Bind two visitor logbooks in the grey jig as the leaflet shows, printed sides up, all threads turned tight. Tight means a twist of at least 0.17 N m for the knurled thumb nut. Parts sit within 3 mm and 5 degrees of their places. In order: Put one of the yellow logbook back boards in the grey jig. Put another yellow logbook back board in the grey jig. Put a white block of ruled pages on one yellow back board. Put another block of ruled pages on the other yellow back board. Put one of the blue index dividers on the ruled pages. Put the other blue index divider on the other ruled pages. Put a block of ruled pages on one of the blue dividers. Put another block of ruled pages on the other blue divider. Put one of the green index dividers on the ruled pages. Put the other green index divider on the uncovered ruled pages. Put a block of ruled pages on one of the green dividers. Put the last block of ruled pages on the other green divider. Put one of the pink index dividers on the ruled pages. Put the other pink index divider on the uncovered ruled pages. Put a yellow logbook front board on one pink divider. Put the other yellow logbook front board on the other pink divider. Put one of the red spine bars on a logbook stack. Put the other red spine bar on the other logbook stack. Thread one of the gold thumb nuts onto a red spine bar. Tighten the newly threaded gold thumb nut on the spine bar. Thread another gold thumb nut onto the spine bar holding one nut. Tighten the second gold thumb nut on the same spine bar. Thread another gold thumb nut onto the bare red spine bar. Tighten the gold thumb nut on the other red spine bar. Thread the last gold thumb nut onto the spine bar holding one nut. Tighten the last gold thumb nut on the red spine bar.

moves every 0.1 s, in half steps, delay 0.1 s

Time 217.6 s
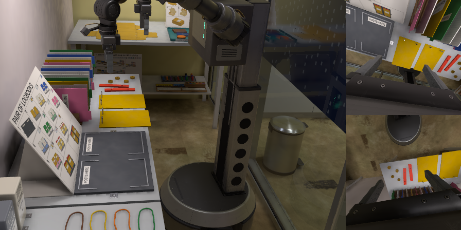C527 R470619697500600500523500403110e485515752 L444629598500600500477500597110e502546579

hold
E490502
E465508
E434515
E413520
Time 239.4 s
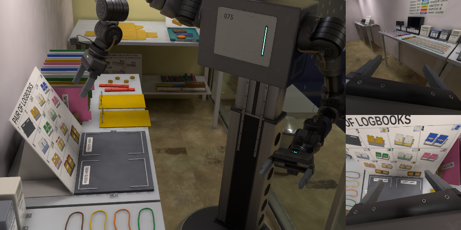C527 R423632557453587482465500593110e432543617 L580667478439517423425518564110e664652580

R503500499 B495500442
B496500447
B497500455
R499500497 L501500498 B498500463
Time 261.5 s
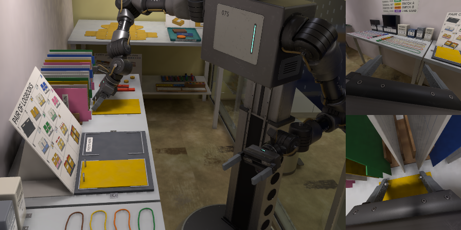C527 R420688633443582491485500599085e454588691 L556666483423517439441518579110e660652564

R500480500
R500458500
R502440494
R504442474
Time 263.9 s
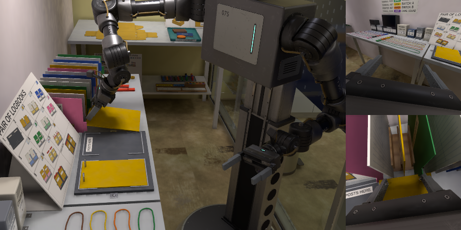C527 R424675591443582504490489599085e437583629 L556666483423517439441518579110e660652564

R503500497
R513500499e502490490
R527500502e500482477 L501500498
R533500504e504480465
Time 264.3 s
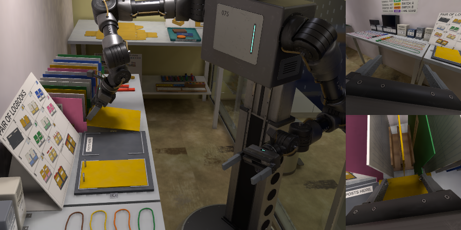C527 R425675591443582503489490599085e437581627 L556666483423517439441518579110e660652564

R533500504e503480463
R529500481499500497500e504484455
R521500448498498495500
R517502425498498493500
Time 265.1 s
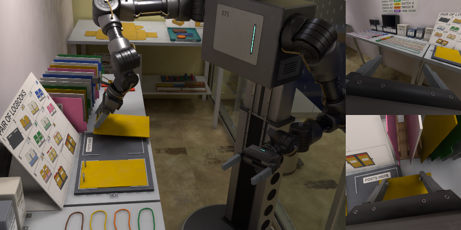C527 R435676571449586498486494599085e442579607 L556666483423517439441518579110e660652564

R512500415495496492500e517496455
R503502429496496492500
R490504445498498495500
R474510467
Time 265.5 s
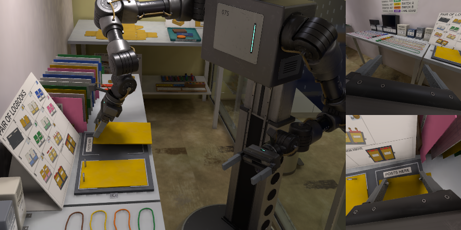C527 R436676553454588496484496599085e445579599 L556667483423517439441518579110e660651564

R462512482e497518507
R468518494e495522513
R480524497
R492518499
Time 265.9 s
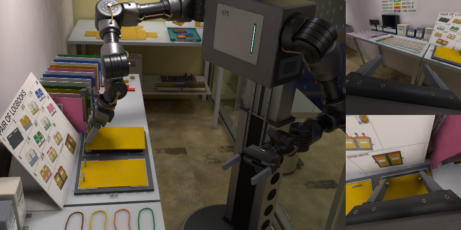C527 R430680550454589495484497599085e445583600 L556666483423517439442518579110e660651564

hold
hold
hold
hold
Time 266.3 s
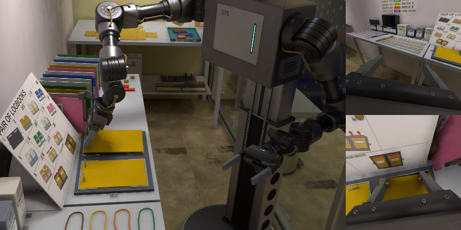C527 R429681550454588495484497599085e445584600 L556666483423517439441518579110e660651564

hold
hold
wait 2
R498500499499496497500
R497502501498492495500
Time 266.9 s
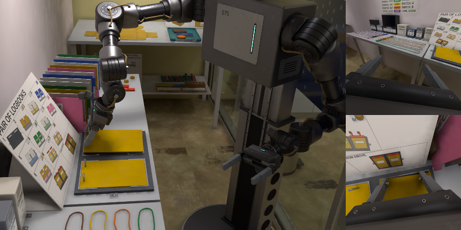C527 R429681550455589494482498598085e444584601 L556666483423517439441518579110e660651564

R499504504498494495500
R500506504498498495500
R501506503
R502506501
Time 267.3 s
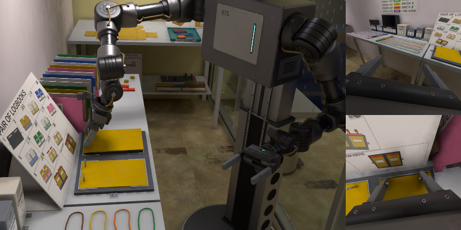C527 R429683551457590492480499598085e443584604 L556666483423517439442518579110e660651564

R502506501
R500506500
R497504497
R496502494
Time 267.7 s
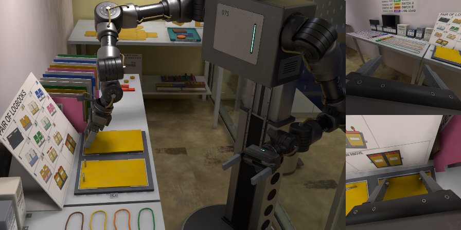C527 R429684551457590492480499598085e443585603 L556666483423517439441518579110e660651564

R496502494496500499500
R499504497492500499500
R500504500492500504500
R500502500495500507500
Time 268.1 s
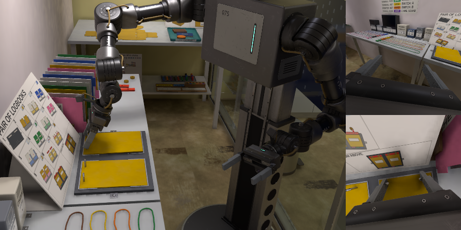C527 R428684550456589489480503598085e443586605 L556666483423517439442518579110e660651564

R500502500
R502504501
hold
hold
hold
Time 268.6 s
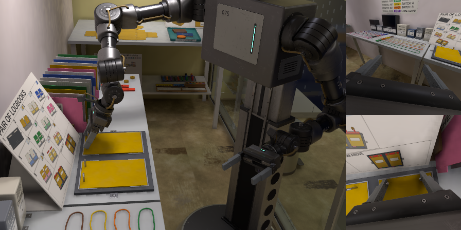C527 R428685550455588489480502598085e443586605 L556666483423517439441518579110e660651564

R500500500500500500500
hold
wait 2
R500500500500500500519
hold
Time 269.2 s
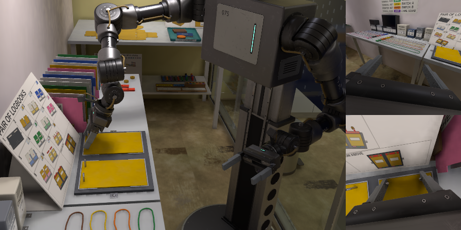C527 R428685550455588489480502598085e443586604 L556666483423517439441518579110e660651564

hold
hold
hold
hold
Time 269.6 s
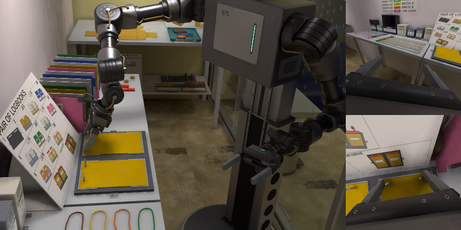C527 R428685550455588489480502598104e443586604 L556666483423517439441518579110e660651564

R506488502498500499500
R521462506497500501500
R530442516497500501495
R529442530499502502500
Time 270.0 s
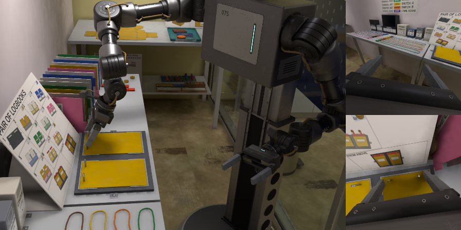C527 R432678552454588488480503598104e442582606 L556666483423517439442518579110e660651564

R516454549500504504479
R498472574500506511500
R487488593501508513482
R483494603501510513500e488492549
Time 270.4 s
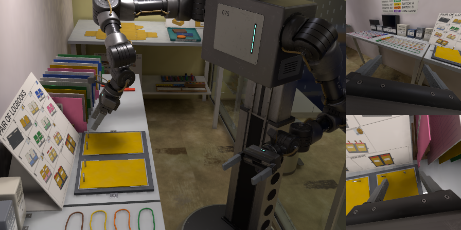C527 R432671569447584490484502599067e439577614 L556666483422517439442518579110e660651564

R483494603501510513483e490486543
R484494601501510515500e493478536
R484494601501510515483e494484538 Le500500500
R481494602500510513500e494496545
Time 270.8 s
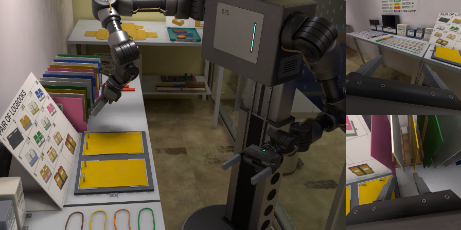C527 R429669588439579493490501600038e438574624 L556666483422517439441518579110e660650564

R482498604501510513482e494506549 Le500512500
R481492602501510513500e496490535
R485494586500508513500e497486518
R493500547e499496508
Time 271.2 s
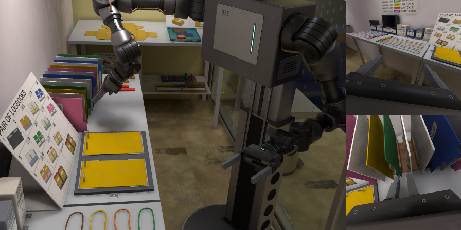C527 R426669609432573497497501600020e437573632 L556666484423517439442518579110e660651564

R498498512501502503500e500502500
hold
hold
hold
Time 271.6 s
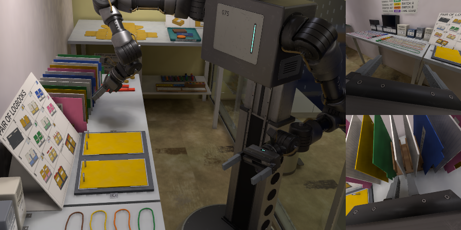C527 R425668610431572498498501600020e437573632 L556666483423517439441518579110e660651564

hold
hold
hold
R485516501
R470532501e498526563
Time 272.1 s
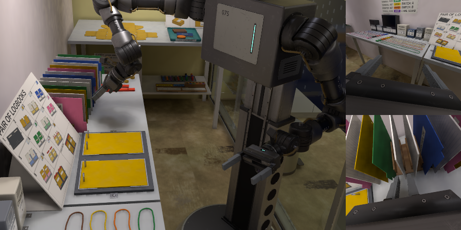C527 R425669610431572498497500600020e437574634 L556666483423517439441518579110e660651564

R469534503502500501500e498538568
R474526501e501536560
R479520499e503528550
R485518499e502522539
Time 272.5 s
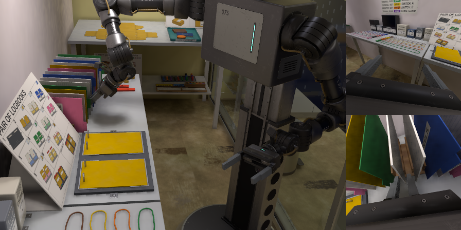C527 R419675611431572499498499600020e437581646 L556666484423517439442518579110e660651564

R492508499
hold
hold
hold
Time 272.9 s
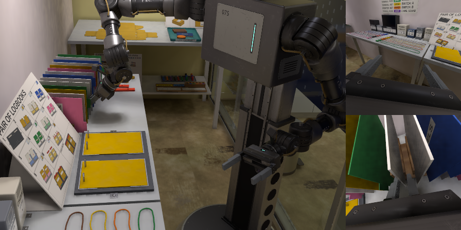C527 R417677611430572499498499600020e437582649 L556666483423517439442518579110e660651564

hold
R500500500500500500480
hold
R500500500
hold
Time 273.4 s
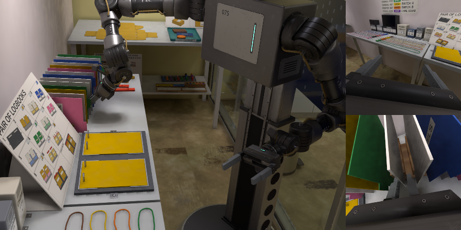C527 R417677611430572499498499600007e437582649 L556666483423517439442518579110e660651564

hold
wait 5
R499500502
R499500508
R498500512500498500500e506504530
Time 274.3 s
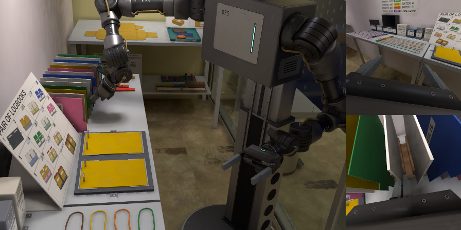C527 R417677610430572498497500600003e437582650 L556666483423517439441518579110e660651564

R496500516e505506538
R495500519503498499500e508506537
R494500521
R494500521502498501500
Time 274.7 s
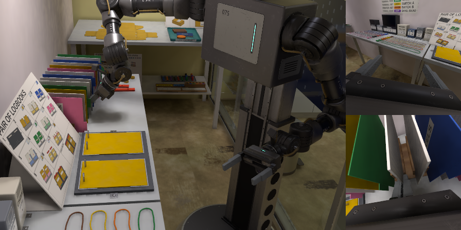C527 R417677612431572497496500600003e439583657 L556667483423517439441517579110e660651564

R496502518e506504534
R495502519e508506535
R494502521502498501500e509504533 Le500504500
R493502523e510504531
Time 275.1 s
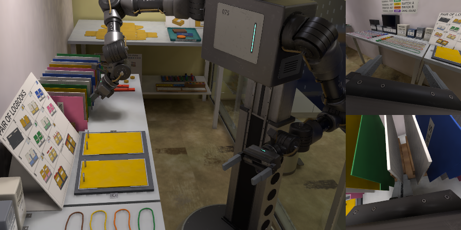C527 R416677614431572496495500600003e440584663 L556667483423517439441517579110e660651564

R494502521e507506533
R495502519502498501500
R494502521
R494502521e510504529
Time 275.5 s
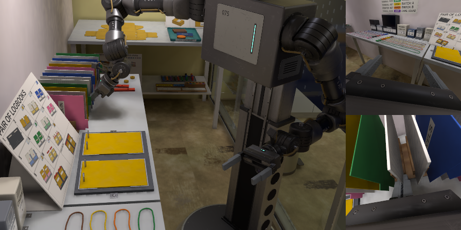C527 R416677617431572495493500600003e442584669 L556666483423517439442517579110e660651564

R495502519e512506532
R494502521502498501500e512504530 Le500502500
R493502523e512502532
R494502521e511504528
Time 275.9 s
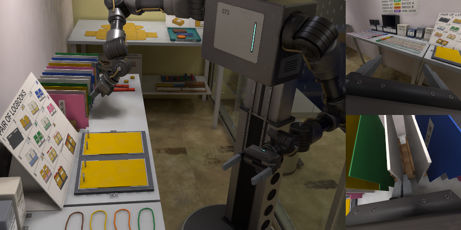C527 R415677619431572494492500600003e445585676 L556667483423517439441517579110e660651564

R493502519502498501500e512500524
R493502519e512502526
R494502521e511504528
R494502521502498501500e514502526
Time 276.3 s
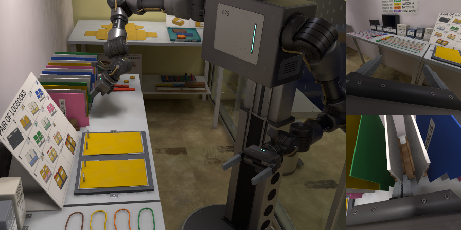C527 R415677621431572493491500600003e447586680 L556667483423517439441517579110e660651564

R494502523e514502526
R494502521e512504524
R495502519502500501500
R493502519502498501500
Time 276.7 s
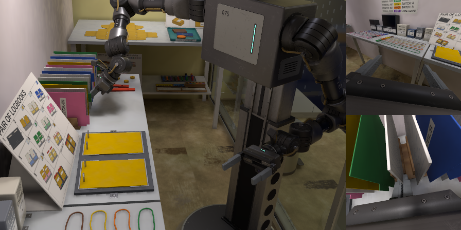C527 R414677624431572493490500599003e449586685 L556666483423517439441517579110e660652564

R492502521
R494502523
R494502521502498501500
R495502519
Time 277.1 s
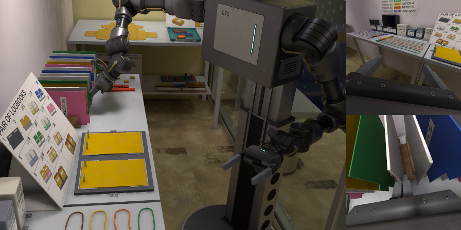C527 R413677626431572492488500599003e452586688 L556666483423517439441518579110e660651564

R495502519
R495502519502498501500
R494502521
R494502521
